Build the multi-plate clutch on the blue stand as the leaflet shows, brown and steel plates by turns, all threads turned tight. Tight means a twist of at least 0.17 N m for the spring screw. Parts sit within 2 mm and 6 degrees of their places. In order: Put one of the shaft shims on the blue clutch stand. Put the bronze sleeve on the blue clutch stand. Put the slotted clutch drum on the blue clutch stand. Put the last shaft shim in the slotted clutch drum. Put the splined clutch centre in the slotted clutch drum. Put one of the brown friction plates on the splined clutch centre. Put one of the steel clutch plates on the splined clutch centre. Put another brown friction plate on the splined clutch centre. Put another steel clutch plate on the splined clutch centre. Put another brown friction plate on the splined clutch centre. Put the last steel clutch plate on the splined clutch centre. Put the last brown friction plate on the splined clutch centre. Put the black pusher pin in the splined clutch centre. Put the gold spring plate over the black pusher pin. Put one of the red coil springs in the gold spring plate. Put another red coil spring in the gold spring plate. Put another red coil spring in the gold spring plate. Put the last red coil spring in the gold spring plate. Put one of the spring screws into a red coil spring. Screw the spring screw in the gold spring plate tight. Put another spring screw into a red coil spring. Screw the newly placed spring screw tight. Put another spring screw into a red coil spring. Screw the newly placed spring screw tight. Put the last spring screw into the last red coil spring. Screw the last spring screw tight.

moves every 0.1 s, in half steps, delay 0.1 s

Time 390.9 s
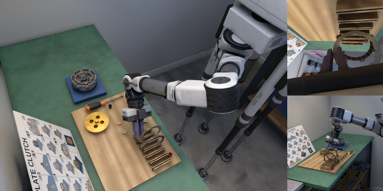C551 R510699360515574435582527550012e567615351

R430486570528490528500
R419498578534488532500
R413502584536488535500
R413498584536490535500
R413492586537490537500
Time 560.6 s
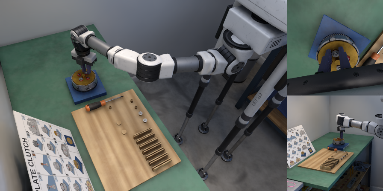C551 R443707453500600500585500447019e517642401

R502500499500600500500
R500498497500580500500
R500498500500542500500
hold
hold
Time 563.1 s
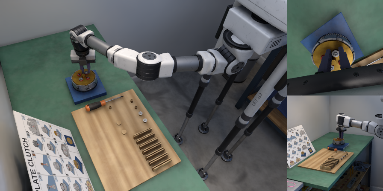C551 R442707453500600500600500497019e516641402

R504500499500600500500
R503500497500600500500
R503500497500600500500
R502500496500598500500
R502500499500592500500
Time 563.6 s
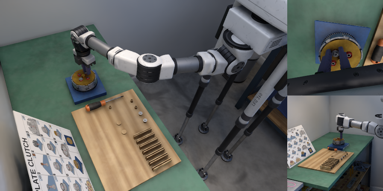C551 R443707452500600500562500421019e517642400

R502500499500560500500
R500500500500526500500
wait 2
R498500501500500500510
R498500501500500500507
hold
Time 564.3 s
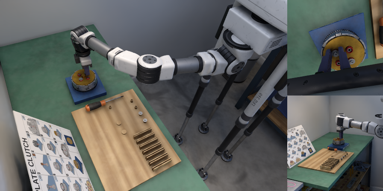C551 R443707452500600500539500408018e517643400

hold
hold
hold
R503498497500500500506
R512486493500496500500
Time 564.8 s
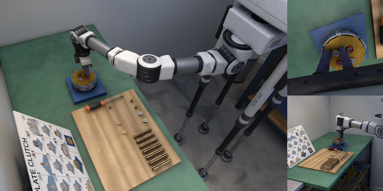C551 R443707452500600500539500408025e517643400

R525472483500488500500
R552472463500474500500
R577484445500460500500
R590500437499454498500
R590510437499454498500e558480409
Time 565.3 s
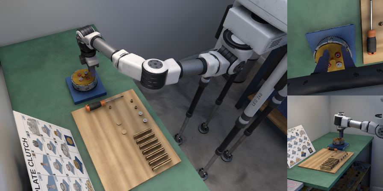C551 R455702444499600500557500418031e525638382

R590520437502454499500e561486414
R590524437502454499500
R590526437502454499500
R589528438499454498500
R589528438499454498500
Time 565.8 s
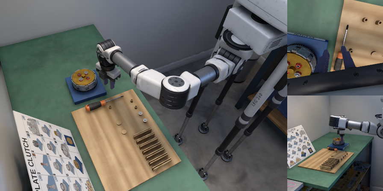C551 R478708428499600500585501447031e542635361

R590528440500454497500
R589526438502454499500
R587524439500454500500
R589520438500454500500
R584518442500458497500
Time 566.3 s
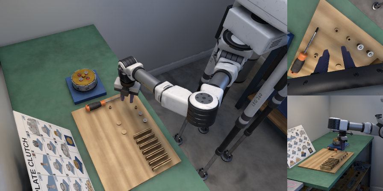C551 R500714412499600500599501486031e564633347

R566522454500466497500
R543524470500478500500
R523516487500488500500
hold
R500500500
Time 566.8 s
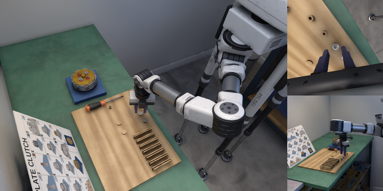C551 R513719403500600500600500509031e575634342

hold
hold
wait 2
R499502498
hold
hold
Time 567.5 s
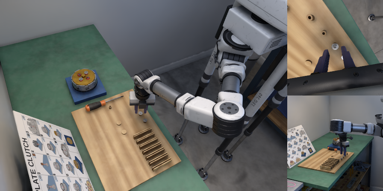C551 R513719403500600500600500509031e575634342

hold
R501510502
R504520502
R503524500
R500522500
R500514500
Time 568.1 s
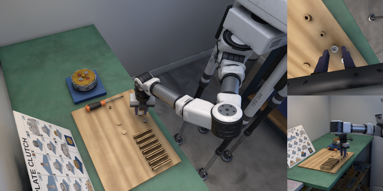C551 R513724403500600500600500509031e574636342

hold
hold
R500500500500500500468
hold
hold
hold
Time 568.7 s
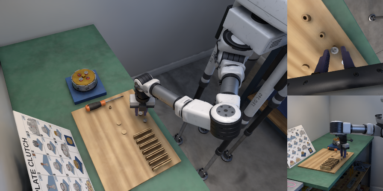C551 R513724403500600500600500509022e574637342

hold
hold
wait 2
R500478500
R496458501500498500500
R471450516500486500500
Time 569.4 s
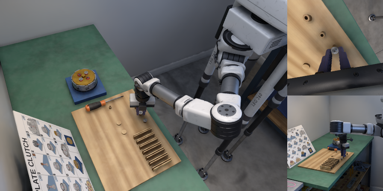C551 R513720403500600500600500509018e575634342

R443456534502470499500
R421464549502460499500
R414470552500456500500
R412470554498456501500
R409468553498456501500
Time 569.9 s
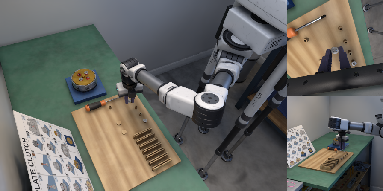C551 R496711413501600500593499538018e561632349

R409468553500456500500
R411466552500454500500
R412466554500454500500
R412466554498456501500
R411472555498456501500
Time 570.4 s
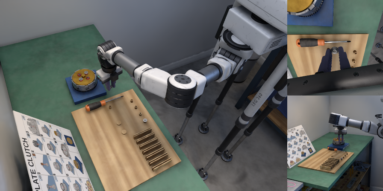C551 R474703427501600500570499571018e541630364

R408478555500454503500
R408488555501454502500
R412498554501456502500
R432510543498466501500
R453518528498476501500
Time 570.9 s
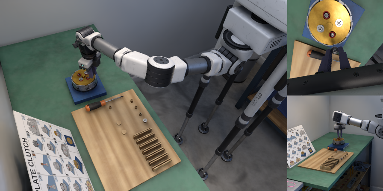C551 R450699442501600500535499594018e522632389

R476514512
hold
hold
hold
R500500500500500500500
R497502497
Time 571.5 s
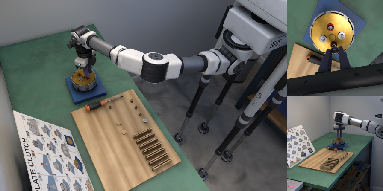C551 R447701444501600500530500595018e521633392

R496502495
R497506497
R500508500
R500510500
R500510500
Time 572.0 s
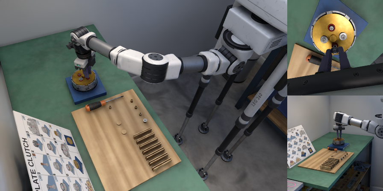C551 R446702443501600500530500595018e521634392

R500510500
R500510500
R500510500
R500510500
R500510500
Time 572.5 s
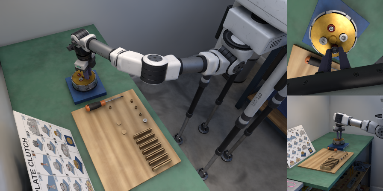C551 R446705443501600500530500595018e520636392

R500508500
R500506500
hold
hold
R499504498500542500500
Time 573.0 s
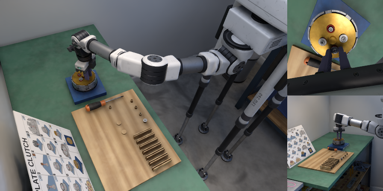C551 R446706443501600500530499595018e520636392

R497504497500586500500
R496504495500610500500
R496504495500606500510
R496504498500578500507
hold
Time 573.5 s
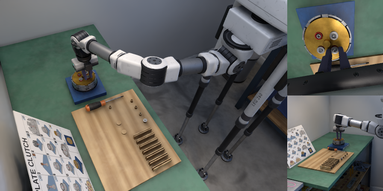C551 R446706443501600500589499546018e520638392

R500504500500474500500
R501504502500420500500
R501506502500390500500
R503506503500382500500
R501506504500382500500
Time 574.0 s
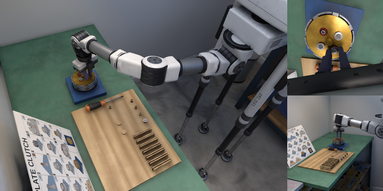C551 R446707443501600500544499590026e520637392

R501502504500382500500
R501500504499382498500
R500500503499390498474
R497500503500420500500
R498500501500462500500
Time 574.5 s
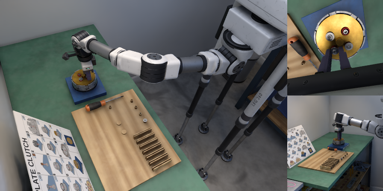C551 R446707444501600500453500588019e520635394

R499500498500526500500
R499500496500582500500
R499500496501612502500
R498500494501618502500
R498500494501618502500
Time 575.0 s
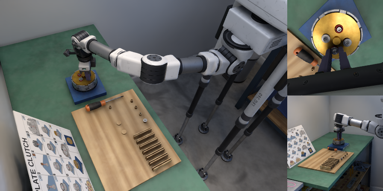C551 R446707444501600500504500600018e520636393

R496500495501618502500
R495500497501618502500
R495500497501612502510
R496500498501582502507
R497500500500538500500
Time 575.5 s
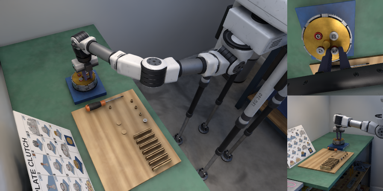C551 R446707443501600500587499550018e520639392

R500500500500472500500
R501500502500418500500
R503502503500390500500
R504502505500384500500
R504502505500384500500
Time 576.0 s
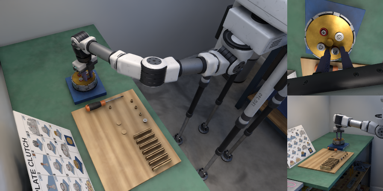C551 R446707443501600500544499590025e520638392

R501500504500384500500
R499500506500384500500
R498502504499388498474
R500502503499418498500
R500500500500462500500
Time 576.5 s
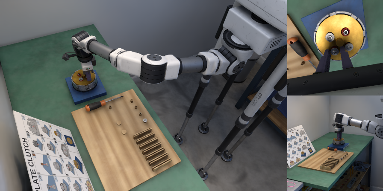C551 R446708444501600500453500588021e520635394

R500500497500528500500
R500498497500582500500
R501498494500612500500
R501498494501616502500
R499498496501616502500
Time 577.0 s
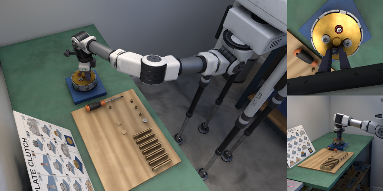C551 R446708443501600500515500599018e520637392

R499498496500616500500
R496498495500618500500
R496498495500612500510
R497498497501580502507
R499498498500536500500
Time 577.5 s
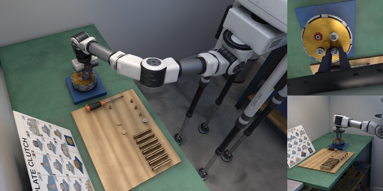C551 R446708443501600500589499546018e520640392

R500500500500472500500
R503502503500418500500
R503502503500390500500
R503500503500384500500
R504500505500384500500
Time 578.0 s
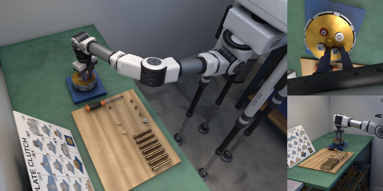C551 R446708443500600500544499590025e520638392

R502500506500384500500
R499500506499384498500
R498500504499388498474
R500502503500418500500
R500500500500454500500
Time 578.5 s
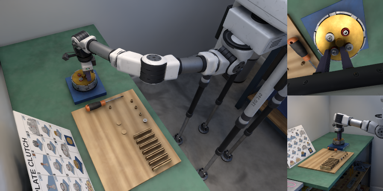C551 R446708444501600500457500590025e520636394

R500500500500482500500
hold
hold
hold
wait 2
R502500499500546500500
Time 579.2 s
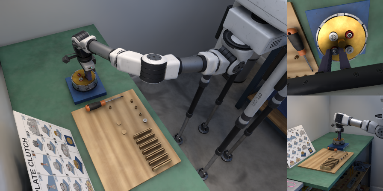C551 R446708444501600500446500584018e520635394

R502500496500592500500
R502500496500614500500
R499500496501616502500
R499500496502618499500
R499500496500616500500
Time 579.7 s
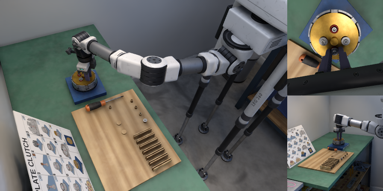C551 R446708443501600500535500594018e520638392

R497500497500616500500
R496500495500610500510
R497498497500580500507
R499498498500538500500
R500498500500474500500
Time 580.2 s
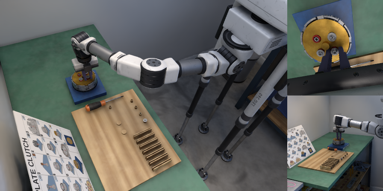C551 R446708443501600500590500543020e520640392

R501498502500418500500
R503500503500388500500
R504500505500384500500
R504498505500384500500
R501498504500384500500
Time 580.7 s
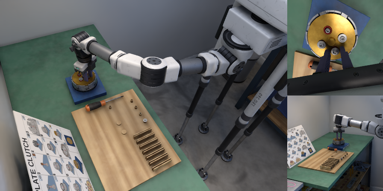C551 R446707443501600500524500597025e520638392

R501500504500384500500
R499500506500390500474
R500500503500420500500
R500500500500462500500
R500500497500526500500
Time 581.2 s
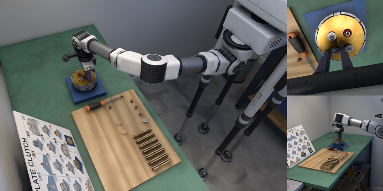C551 R446707444500600500450500587019e520636393

R500500497500582500500
R499500496500610500500
R499500496500616500500
R499500496500616500500
R496500495500616500500
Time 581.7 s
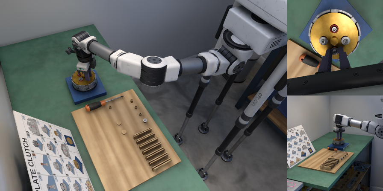C551 R446707443501600500535500594018e520638392

R496498495500618500500
R495498497501612502510
R496498498501580502507
R497498500500538500500
R500498500500472500500
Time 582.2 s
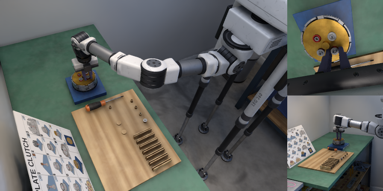C551 R446707442501600500591499542028e520640392

R503500503500418500500
R504502502500388500500
R504502505500384500500
R503500503500384500500
R501500504499384498500
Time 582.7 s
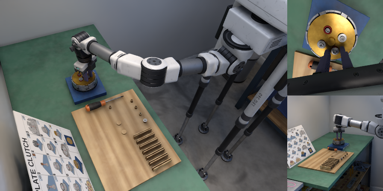C551 R446707443500600500525500597025e520638392

R501500504499382498500
R499500506500390500474
R500500503500420500500
R500500500500462500500
R499500498500526500500
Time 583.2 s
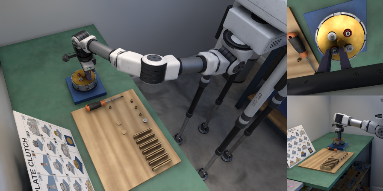C551 R446707444501600500450500587019e520636393

R500500497500582500500
R501500494500612500500
R499500496501618502500
R499500496501616502500
R496500495500616500500
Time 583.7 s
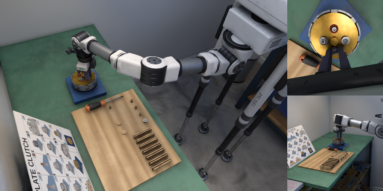C551 R446707443500600500535500594018e520638392

R496500495500616500500
R495500497500610500510
R496500498500580500507
R497498500500538500500
R500500500500474500500
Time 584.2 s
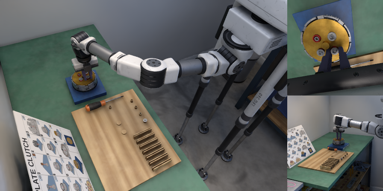C551 R445707442501600500590499543025e520640392

R504500502500418500500
R504500502500388500500
R503500503500384500500
R501500504500384500500
R502500506500384500500e499482506
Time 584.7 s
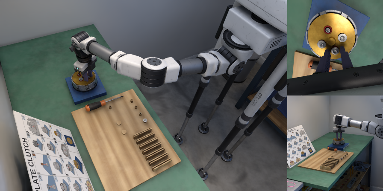C551 R446707443501600500534499594025e520639392

R501500504500384500500
R499500506500390500474
R500500503499418498500
R498500501499454498500
R499500498500482500500
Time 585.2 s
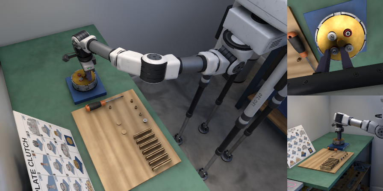C551 R446707444501600500448500585025e520635394

R500500500
R500500500
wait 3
R502500499500546500500
R500500497500592500500
R501500494500614500500
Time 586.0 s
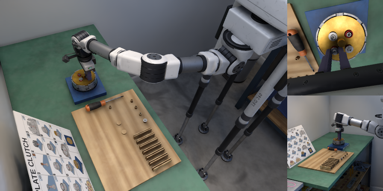C551 R446707444501600500465500594018e520636393

R499500496501616502500
R499500496501616502500
R499500496500616500500
R496498495500616500500
R496498495500610500510
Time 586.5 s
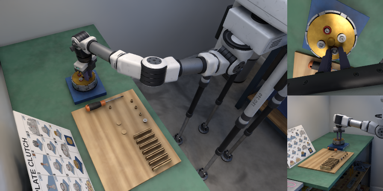C551 R446707443501600500562500578018e520639392

R497498497500580500507
R499498498500538500500
R500498500500474500500
R501500502500418500500
R504502505500388500500
